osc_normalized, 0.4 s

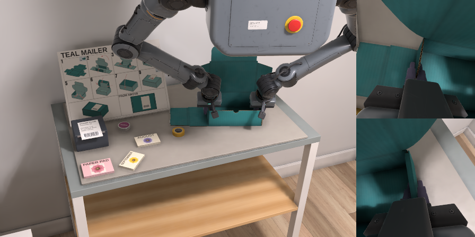R 365 -105 33, 52 -1 -86, -3 -100 -1, 14. L 384 105 29, 52 -1 -86, -2 -100 0, 7. Base. Camera -1185 290 1016, 84 -3 -55, -4 -100 0

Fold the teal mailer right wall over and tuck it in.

[0.000, 0.001, -0.004, -0.001, -0.004, -0.001, 0.39, 0.000, 0.000, 0.000, 0.000, 0.000, 0.000, 1.00, 0.000, 0.000, 0.000]
